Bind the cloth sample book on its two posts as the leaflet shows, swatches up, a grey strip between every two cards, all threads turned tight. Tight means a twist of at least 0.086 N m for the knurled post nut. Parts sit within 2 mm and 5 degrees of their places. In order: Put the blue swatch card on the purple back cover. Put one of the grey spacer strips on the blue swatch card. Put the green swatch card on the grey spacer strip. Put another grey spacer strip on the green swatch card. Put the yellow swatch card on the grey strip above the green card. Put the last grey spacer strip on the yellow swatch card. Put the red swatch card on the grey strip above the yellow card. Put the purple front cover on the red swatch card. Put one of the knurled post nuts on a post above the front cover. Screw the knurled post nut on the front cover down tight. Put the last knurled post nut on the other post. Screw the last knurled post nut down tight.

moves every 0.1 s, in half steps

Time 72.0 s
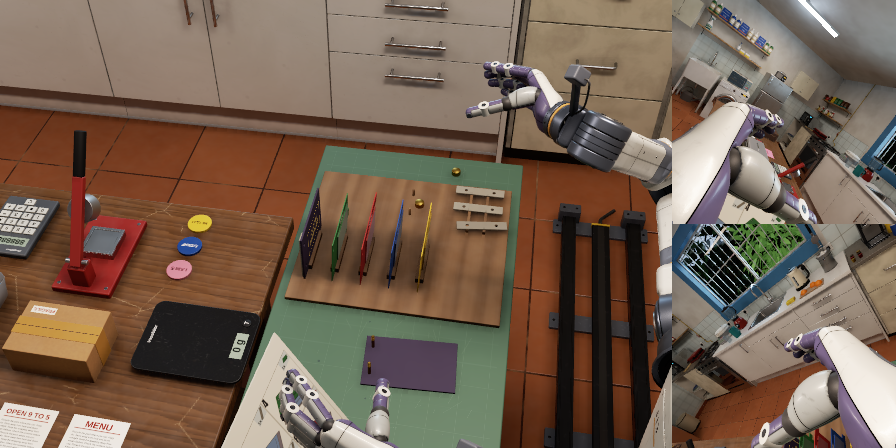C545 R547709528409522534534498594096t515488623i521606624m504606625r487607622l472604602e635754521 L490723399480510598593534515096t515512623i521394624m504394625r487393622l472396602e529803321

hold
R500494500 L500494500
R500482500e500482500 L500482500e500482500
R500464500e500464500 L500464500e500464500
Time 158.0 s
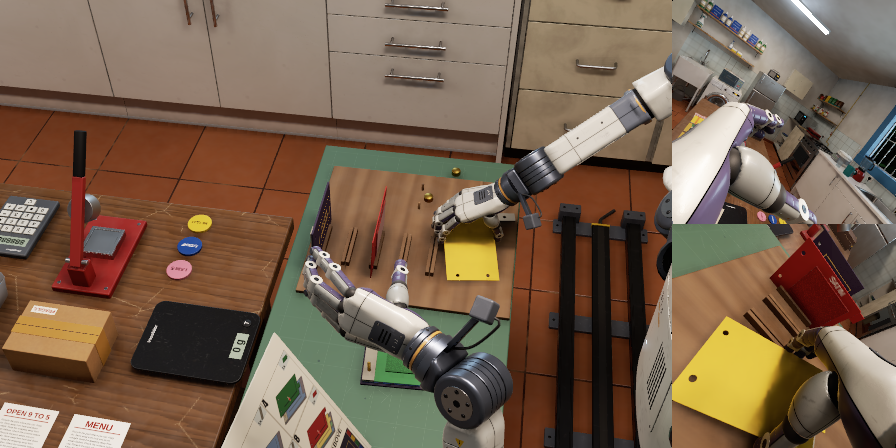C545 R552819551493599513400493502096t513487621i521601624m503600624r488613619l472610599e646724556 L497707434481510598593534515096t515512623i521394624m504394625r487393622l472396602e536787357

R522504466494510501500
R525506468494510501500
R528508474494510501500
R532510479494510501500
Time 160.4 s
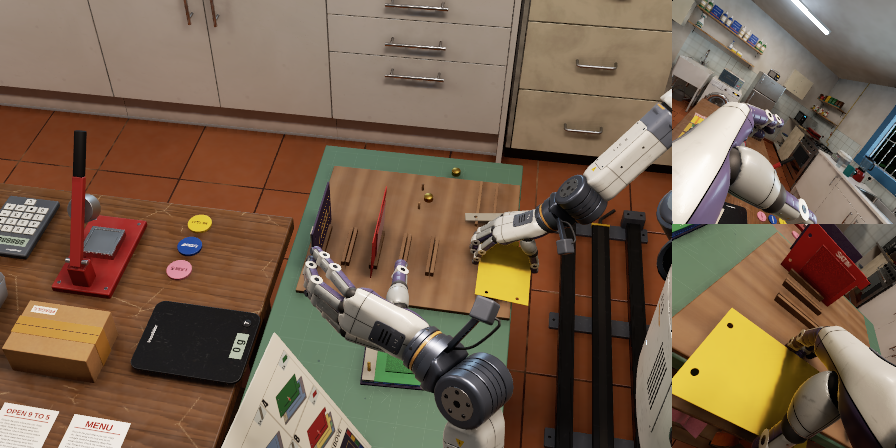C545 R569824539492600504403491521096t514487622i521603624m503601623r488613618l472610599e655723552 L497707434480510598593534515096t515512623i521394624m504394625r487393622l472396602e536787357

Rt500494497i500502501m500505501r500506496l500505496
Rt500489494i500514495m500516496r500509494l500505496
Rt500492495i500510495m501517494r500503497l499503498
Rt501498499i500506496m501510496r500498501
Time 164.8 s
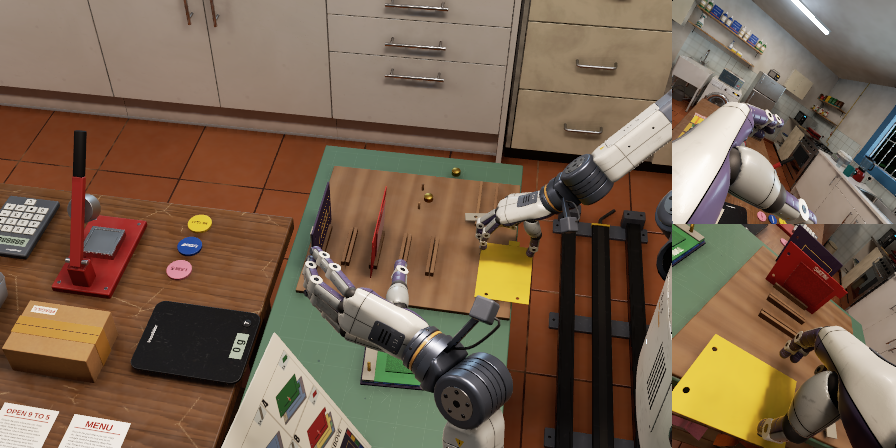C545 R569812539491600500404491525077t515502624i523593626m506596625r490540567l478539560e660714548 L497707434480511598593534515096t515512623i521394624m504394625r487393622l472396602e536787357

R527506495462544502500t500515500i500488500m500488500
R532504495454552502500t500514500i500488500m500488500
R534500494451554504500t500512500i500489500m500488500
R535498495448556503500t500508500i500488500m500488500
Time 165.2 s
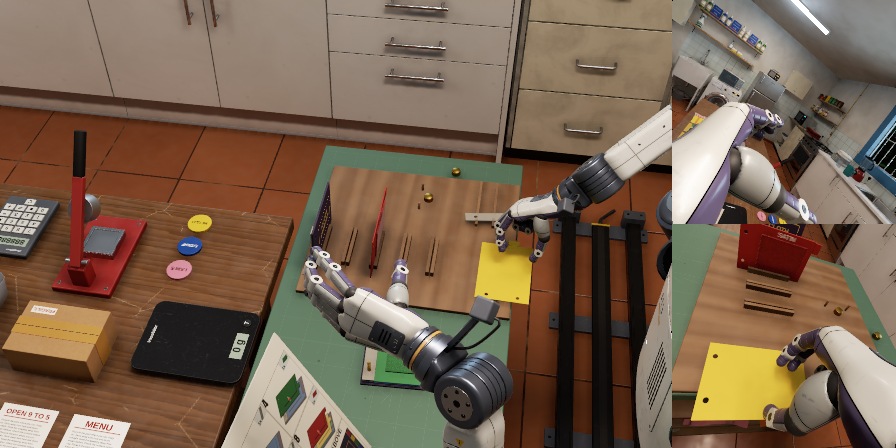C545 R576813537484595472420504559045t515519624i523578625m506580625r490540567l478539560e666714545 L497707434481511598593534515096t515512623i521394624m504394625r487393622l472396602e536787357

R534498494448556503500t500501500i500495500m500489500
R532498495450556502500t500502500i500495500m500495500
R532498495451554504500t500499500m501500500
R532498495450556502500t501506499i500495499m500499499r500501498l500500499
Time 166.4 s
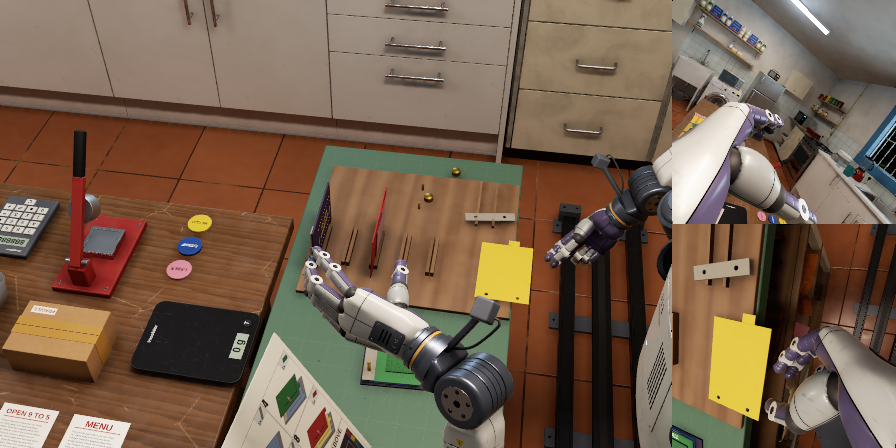C545 R593816534420538453506582557030t515524624i523569625m506569625r490540566l479539559e676710537 L497707434481510598593534515096t515512623i521394624m504394625r487393622l472396602e536787357

R523536500463542501500
R516526500475528501500
R510516501484514500500
R504508500493506500500
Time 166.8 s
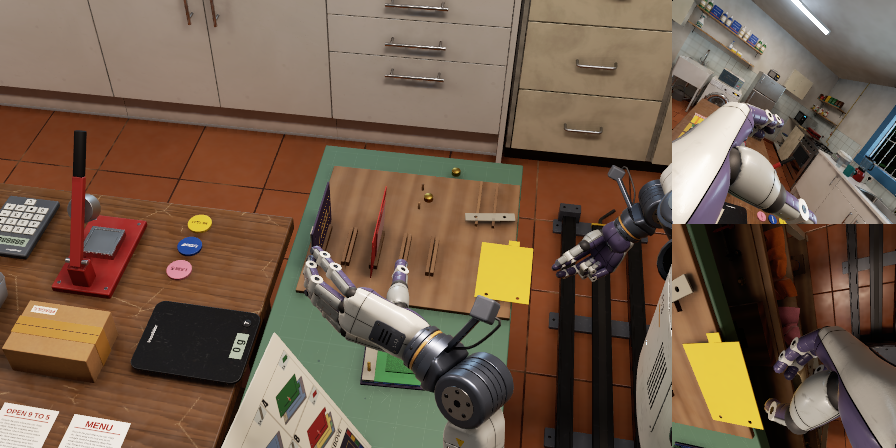C545 R596821535410528466515592536030t515524624i523569625m506569625r490540566l479539559e672713540 L497706434480511598593535515096t515512623i521394624m504394625r487393622l472396602e536787357

hold
hold
hold
Rt500505500i498506500m498505499
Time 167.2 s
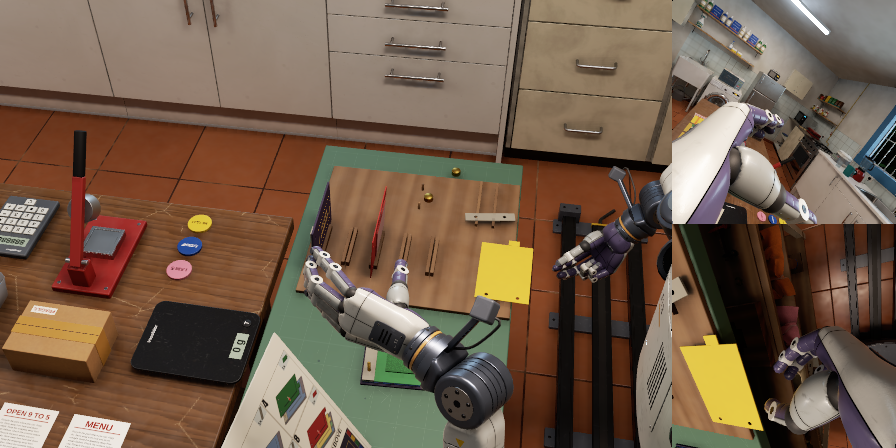C545 R596822534410529466516592536030t515524624i523569625m506569625r490540566l479539559e672713541 L497706434480510598593534515096t515512623i521394624m504394625r487393622l472396602e536787357

Rt498508500i498508501m498505500
Rt499508500i498508501m498505500
Rt500508500i499508501m499506501
Rt501509499i499507500m500506500
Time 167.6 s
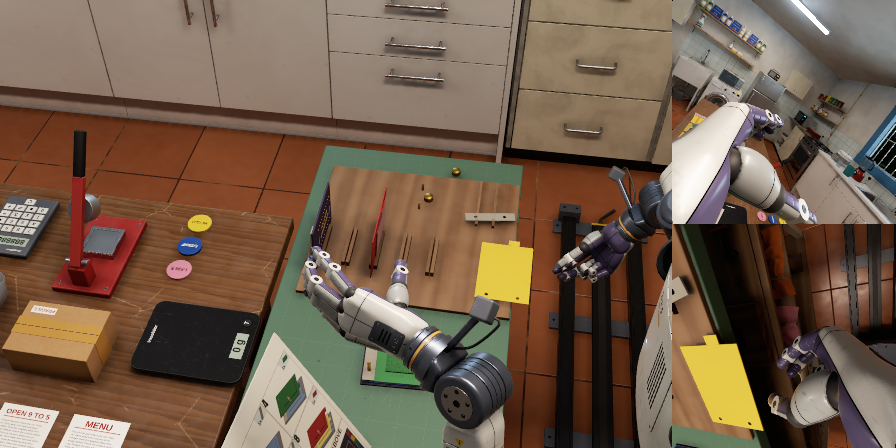C545 R596822535410529466516592536029t514533624i521579626m504575625r490540566l479539559e672713541 L497707434480511598593534515096t515512623i521394624m504394625r487393622l472396602e536787357

Rt501510499m500505500
Rt502510498i500505499m500505500
Rt502509498i500505499m500505500
hold
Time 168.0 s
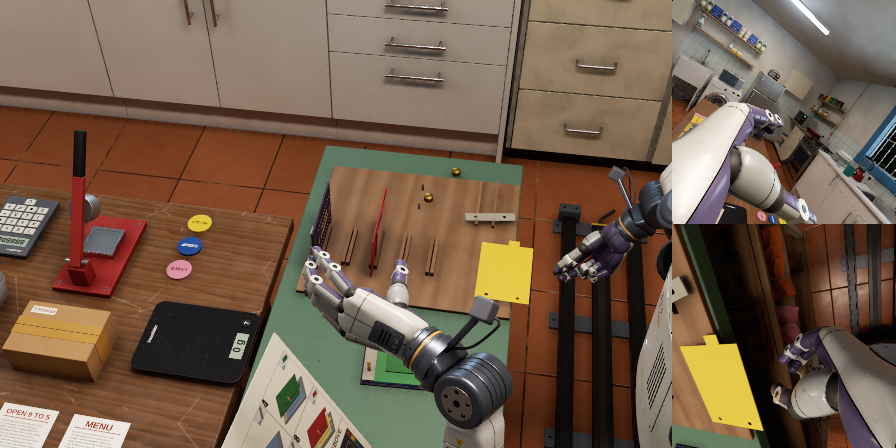C545 R596822535410529466516592536025t516544622i521586626m504582625r490540566l479539559e672713541 L497707434480511598593534515096t515512623i521394624m504394625r487393622l472396602e536787357

hold
Rt500501500
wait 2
R494500501
R488500503
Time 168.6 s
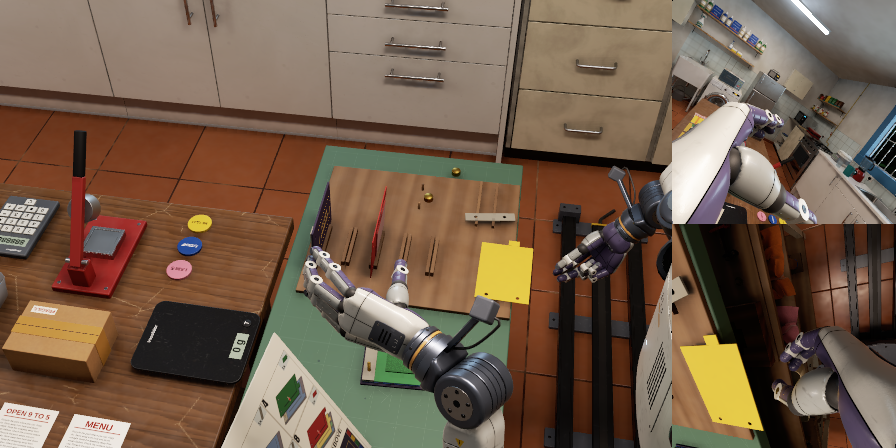C545 R596822535410529466516592536024t517547622i521588625m504584625r490540566l479539559e672713541 L497707434480510598593534515096t515512623i521394624m504394625r487393622l472396602e536787357

R477500505
R469500507499500498500
R463498508
R465498507
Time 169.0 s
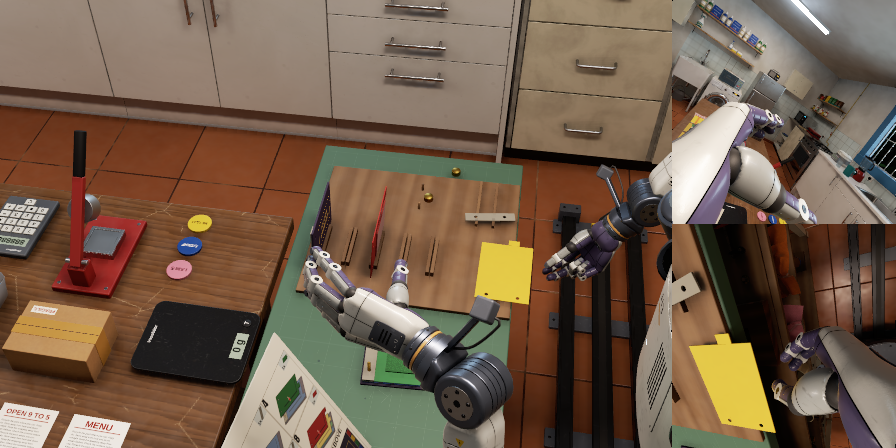C545 R590822536411529466516592535024t517547622i521588625m504584625r490540566l479539559e672716541 L497707434480511598593534515096t515512623i521394624m504394625r487393622l472396602e536787357

R469498507
R475500506
R478500506
R478500506
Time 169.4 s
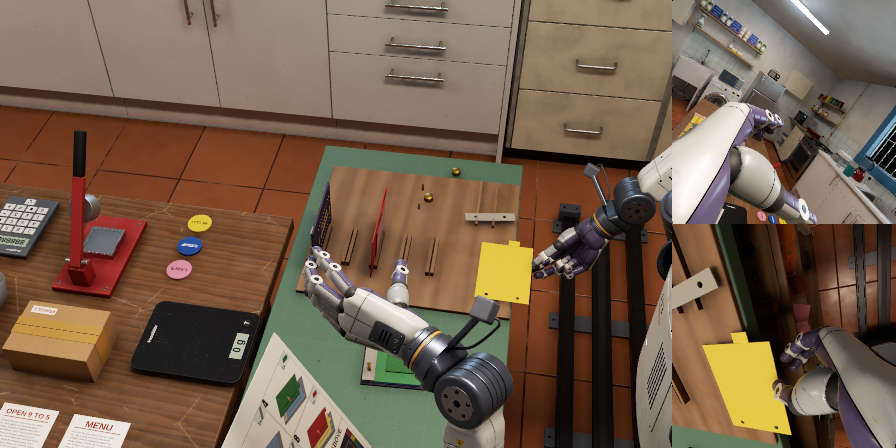C545 R584821537411529466516592536024t517547622i521588625m504584625r490540566l479539559e674721541 L497707434481511598593534515096t515512623i521394624m504394625r487393622l472396602e536787357

R479500503
R481500504
R486500504
R492500502
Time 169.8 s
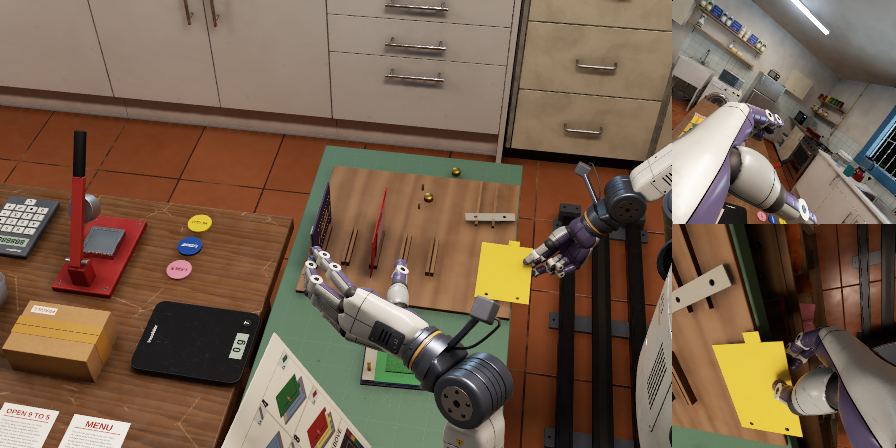C545 R580822538411529466516592535024t517547622i521588625m504584625r490540566l479539559e675725541 L497707434480511598593534515096t515512623i521394624m504394625r487393622l472396602e536787357

R496500500
hold
hold
hold
Rt503514492i501489500m500491500
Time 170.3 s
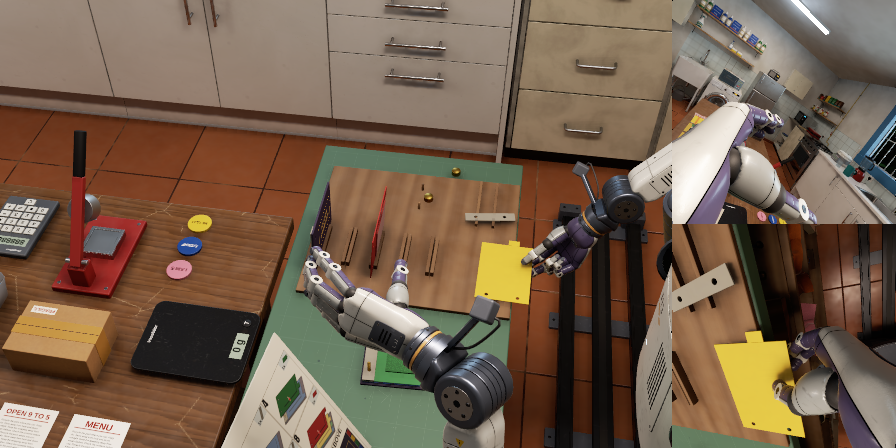C545 R580821538411529466516592536024t517547622i521588625m504584625r490540566l479539559e675725541 L497707434480511598593534515096t515512623i521394624m504394625r487393622l472396602e536787357

Ri502494502m499494502
Ri502488499m499489498
Rt501505497i501488499m500488497
Ri500488499m500488497
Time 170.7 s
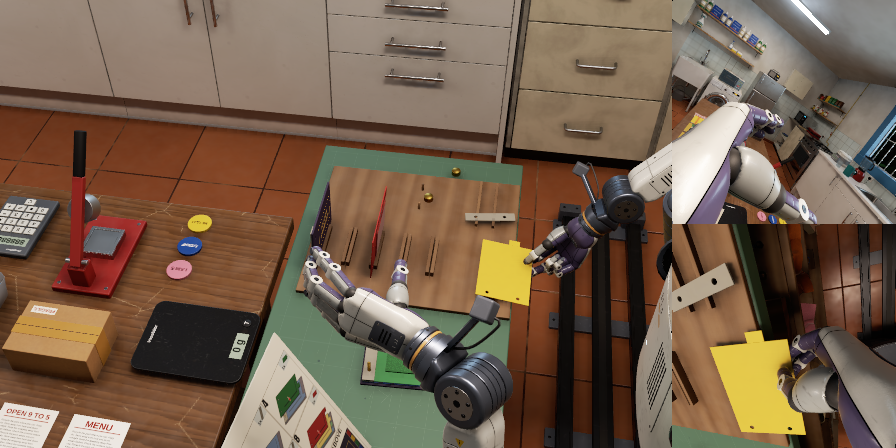C545 R580821538411529466516592536000t520560614i523576625m503572624r490540566l479539559e675725541 L497707434480510598593534515096t515512623i521394624m504394625r487393622l472396602e536787357

Ri500489499m501490498
Rt500504498i499488498m501491498
Rt500506496m501490496
Rt500509494m501489495
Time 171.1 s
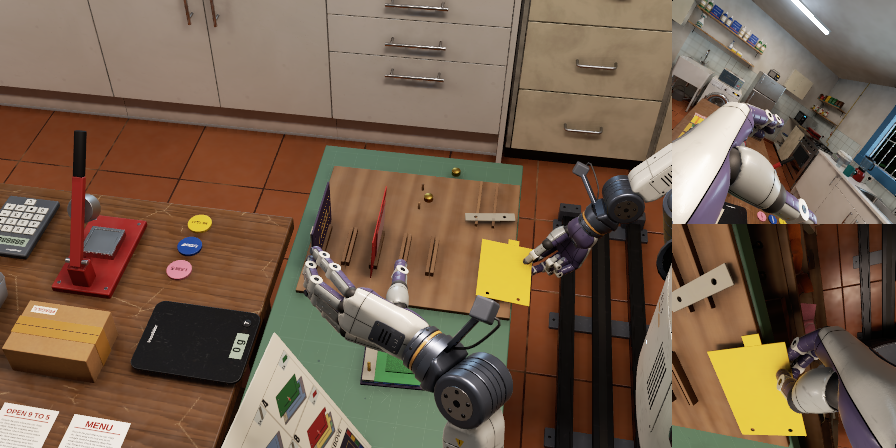C545 R580822538411529466516592536000t520558616i523571626m504566624r490540566l479539559e675725541 L497707434480511598593534515096t515512623i521394624m504394625r487393622l472396602e536787357

Rt500512491
Rt500514490i500489497m500491496
hold
hold
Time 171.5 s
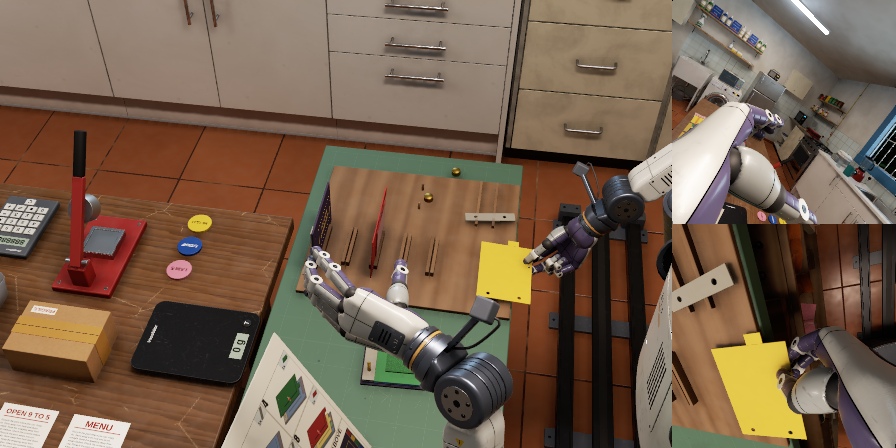C545 R580822538411529466516592536000t520559615i523572625m504565623r490540566l479539559e675725541 L497707434480511598593534515096t515512623i521394624m504394625r487393622l472396602e536787357

R500498500
R500494500
R498488501
R496480500
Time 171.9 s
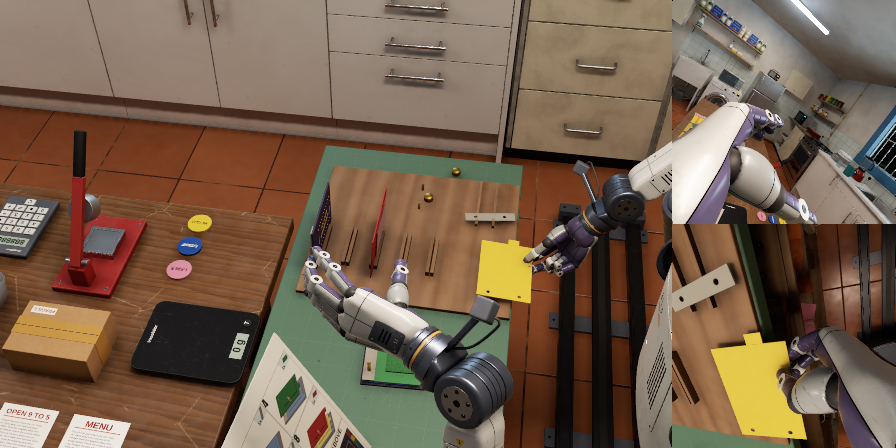C545 R580820538411529466516592536000t520559615i523572625m504565623r490540566l479539559e675724541 L497707434480511598593534515096t515512623i521394624m504394625r487393622l472396602e536787357

R491468501
R485458502
R475454506
R466454506
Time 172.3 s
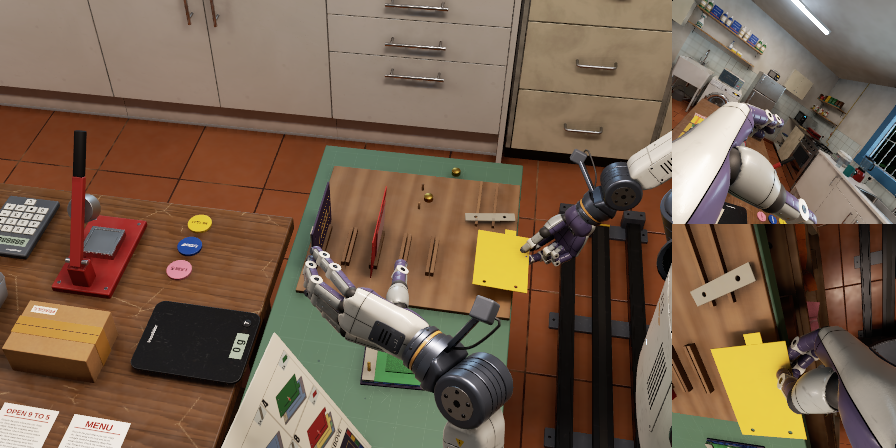C545 R577813539411529466517592536000t520559615i523572625m504565623r490540566l479539559e675719540 L497707434480510598593534515096t515512623i521394624m504394625r487393622l472396602e536787357

R459456509e500506500
R457462507e499514503
R466474506
R480484505
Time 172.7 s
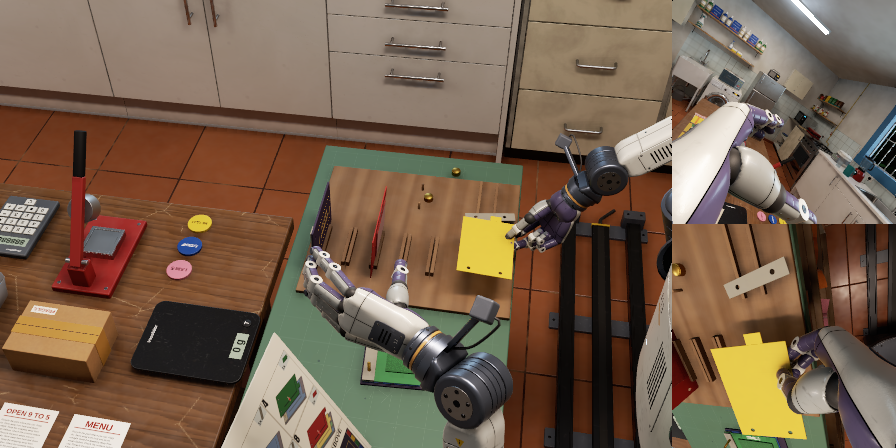C545 R569805540411529466517592536000t520559615i523572625m504565623r490540566l479539559e675721541 L497707434480510598593534515096t515512623i521394624m504394625r487393622l472396602e536787357

R490494503
hold
R500500500
hold
hold
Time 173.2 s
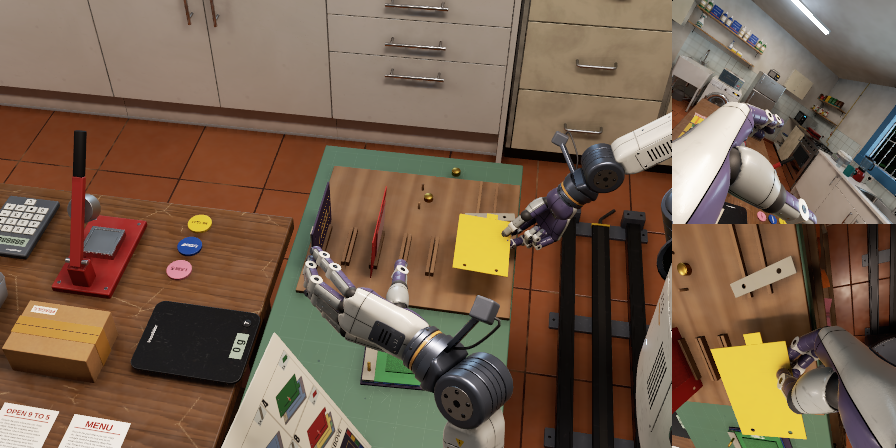C545 R568804541411529466516592536000t520559615i523572625m504565623r490540566l479539559e674721541 L497707434480511598593534515096t515512623i521394624m504394625r487393622l472396602e536787357

R497498502505498504500
R493494504511494507500
R488490507523486514500
R482486509531480521500
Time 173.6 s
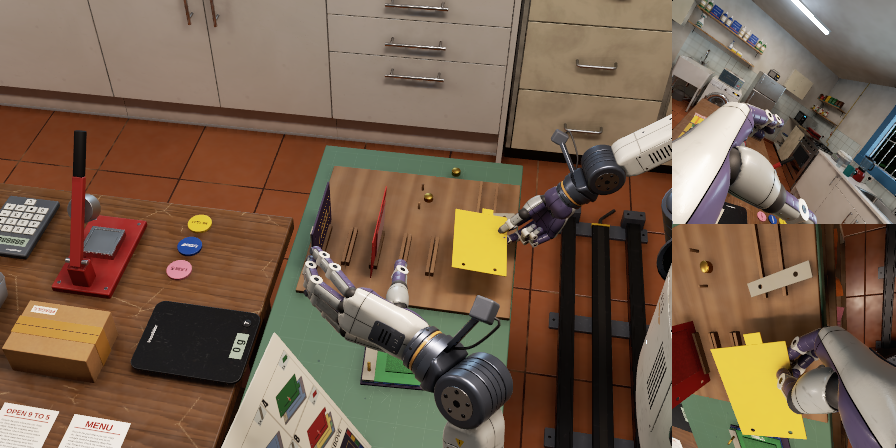C545 R566803541411527464509589544000t520559615i523572625m504565623r490540566l479539559e675722541 L497707434480511598593534515096t515512623i521394624m504394625r487393622l472396602e536787357

R478484511537476527500
R477480512544474530500
R477478509545474531500
R478476506545474531500
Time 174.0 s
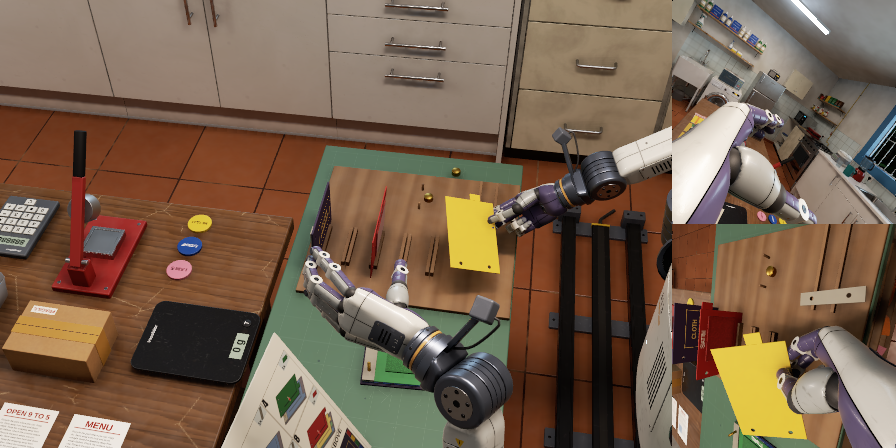C545 R561798543414520454479569569000t520559615i523572625m504565623r490540566l479539559e678729539 L497707434481511598593534515096t515512623i521394624m504394625r487393622l472396602e536787357

R479476503544474530500
R479476501544474530500
R483476499544474530500
R485476498544474530500
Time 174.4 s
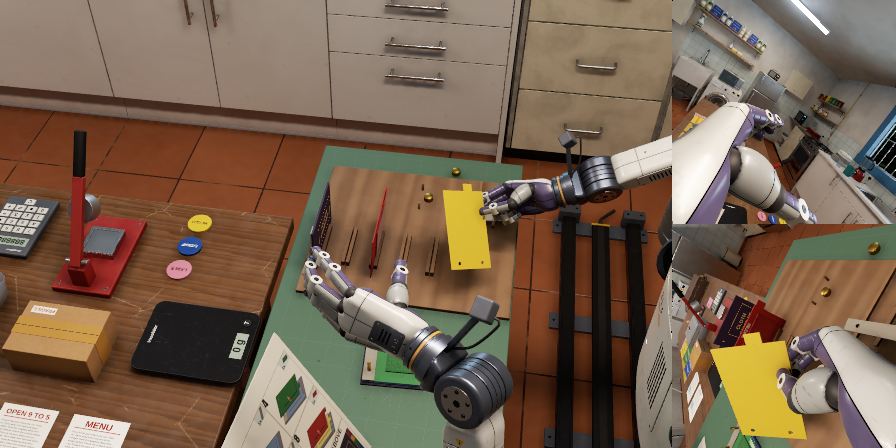C545 R557793543420519444453537580000t520559615i523572625m504565623r490540566l479539559e679737538 L497707434480511598593534515096t515512623i521394624m504394625r487393622l472396602e536787357

R485478495545472531500
R486478492545472531500
R489480490544474530500
R491480489544474530500
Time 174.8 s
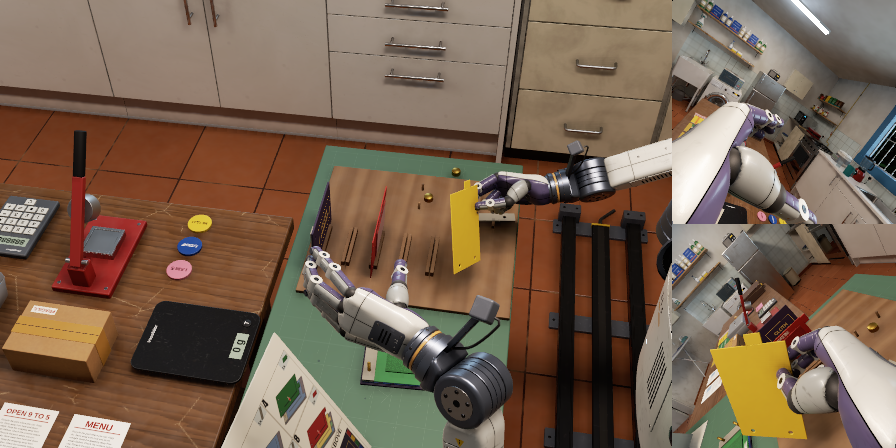C545 R555789541427522435433500575000t520559615i523572625m504565623r490540566l479539559e677742539 L497707434480511598593534515096t515512623i521394624m504394625r487393622l472396602e536787357

R493482488545474531500
R494482487545472531500
R496486486544472530500
R498488485544472530500e481516511
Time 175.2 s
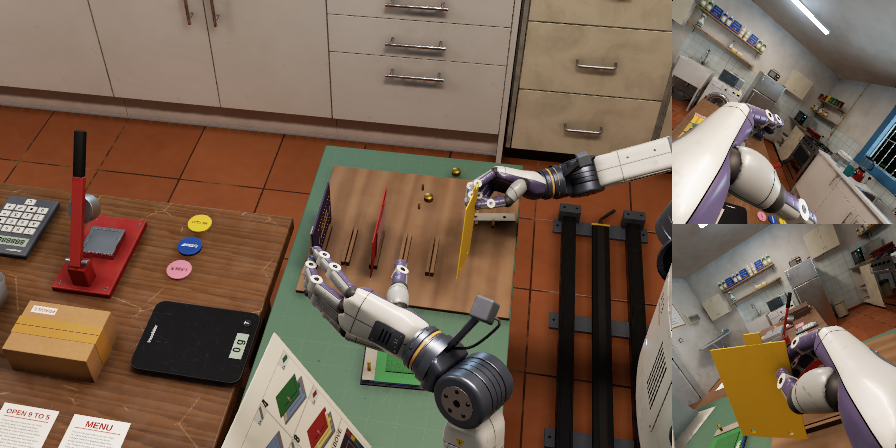C545 R554786538435529429425463554000t520559615i523572625m503565623r490540566l479539559e673745541 L497707434480511598593534515096t515512623i521394624m504394625r487393622l472396602e536787357

R501490486544474530500e480520510
R502492485544474530500e478518511
R504494484544472530500
R504496484544472530500
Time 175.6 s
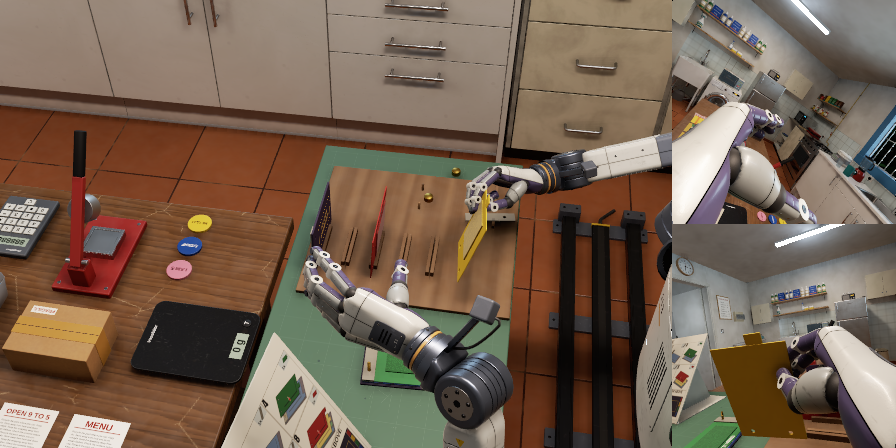C545 R555785535441537428427437527000t520559615i523572625m503565623r490540566l479539559e669749543 L497707434480511598593534515096t515512623i521394624m504394625r487393622l472396602e536787357

R505500485542472531500
R506502487542472531500
R506504487544472530500
R507506489544474530500
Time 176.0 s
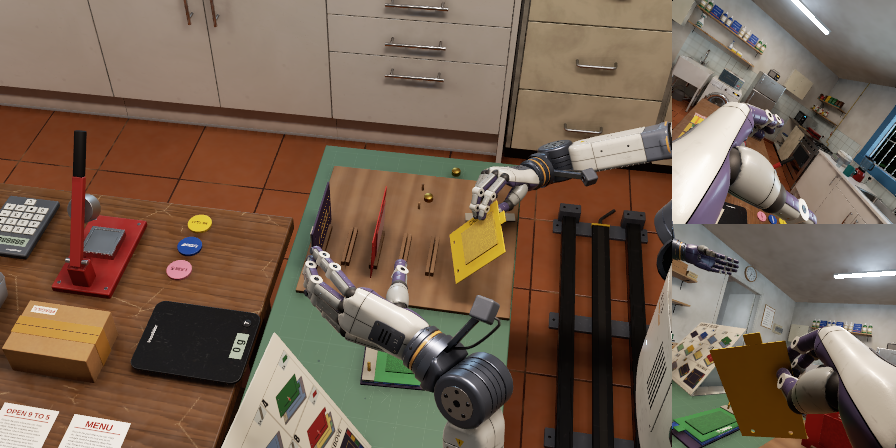C545 R557786532446548431444418486000t520559615i523572625m503565623r490540566l479539559e663749547 L497707434480511598593534515096t515512623i521394624m504394625r487393622l472396602e536787357

R508510490544474530500e470480520
R509512492544472530500e460464527
R508514493545472529500e457452529
R507514496545472531500e459450525
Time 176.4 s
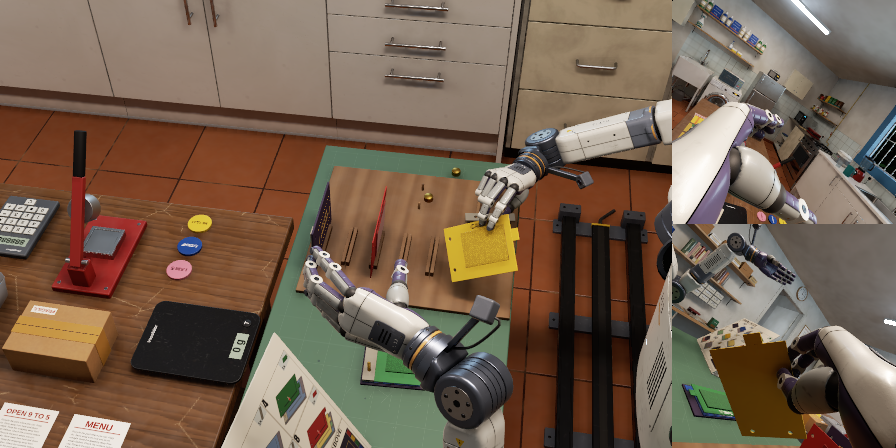C545 R558788530448557437465418455000t520559615i523572625m503565623r490540566l479539559e656743551 L497707434480510598593534515096t515512623i521394624m504394625r487393622l472396602e536787357

R507518496544472530500e463458520
R506518499544472530500e467468515
R504520502545472529500e471476513
R504520507544472530500e476482510
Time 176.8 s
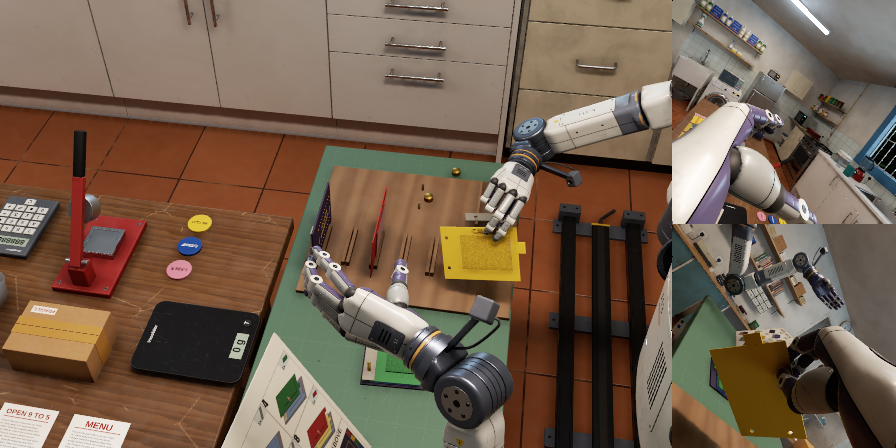C545 R560793531446565447497435424000t520559615i523572625m503565623r490540566l479539559e649736555 L497707434480510598593534515096t515512623i521394624m504394625r487393622l472396602e536787357

R504522507544474530500e485488507
R502522508540476527500
R501522506532480523500
R501520506523486514500
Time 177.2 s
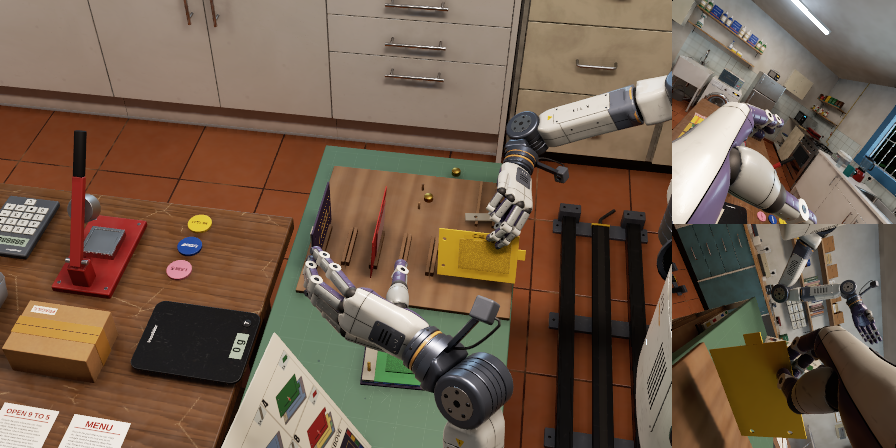C545 R560797532441567455520458412000t520559615i523572625m503565623r490540566l479539559e647734555 L497707434480510598593534515096t515512623i521394624m504394625r487393622l472396602e536787357

R500520504513492506500
R501520502
R500520500
R500518500
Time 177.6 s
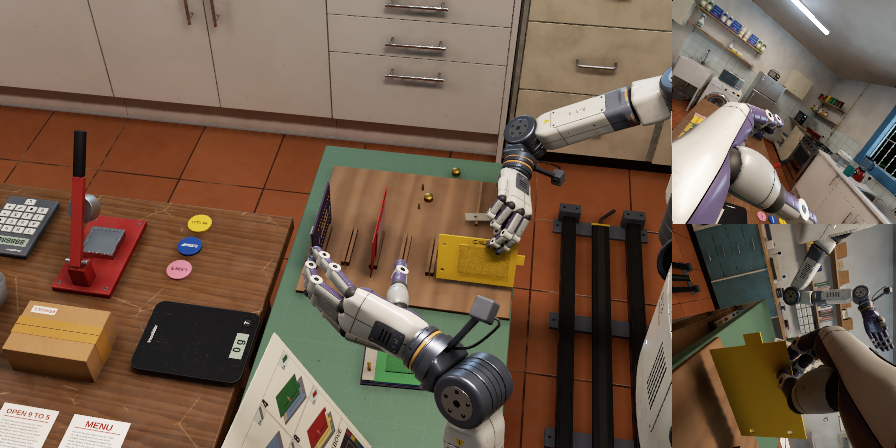C545 R560802533441568456523462410000t520559615i523572625m503565623r490540566l479539559e645734556 L497707434480511598593534515096t515512623i521394624m504394625r487393622l472396602e536787357

R500518500
R502516499
R500512500
R500508500501500502500
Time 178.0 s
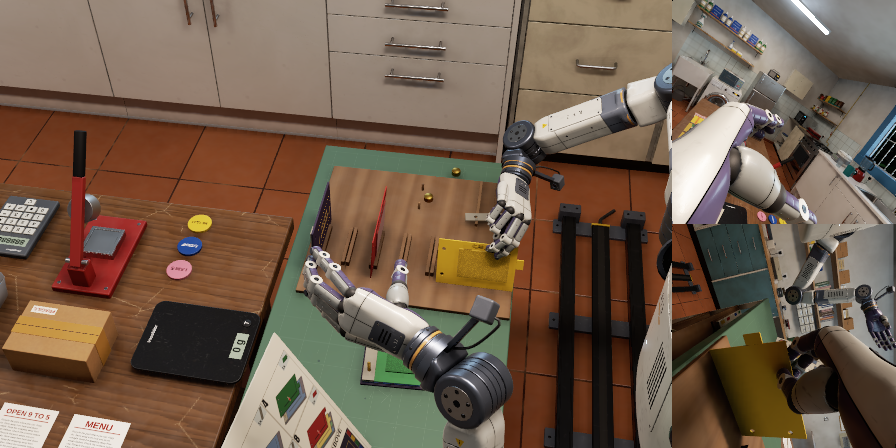C545 R560804533441568456523462410000t520559615i523572625m503565623r490540566l479539559e643734556 L497707434480511598593534515096t515512623i521394624m504394625r487393622l472396602e536787357

hold
hold
Rt500503499i500508500m500507500
Rt499503500i500513501
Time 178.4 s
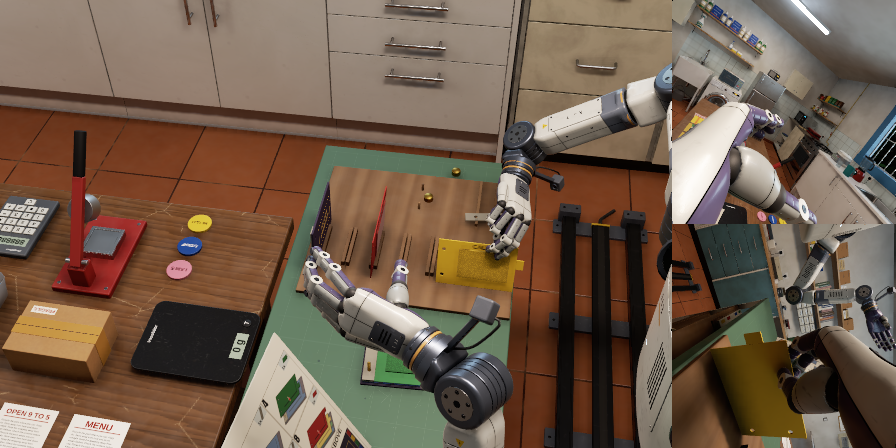C545 R560805533441568456523462410000t520559615i523573625m503566623r490540566l479539559e643734557 L497707434480510598593534515096t515512623i521394624m504394625r487393622l472396602e536787357

Rt500506499i500513501m501507499
Ri500513500m501507499
Rt499501500i501512499m501507499
Rt499497501i501508499m500509500
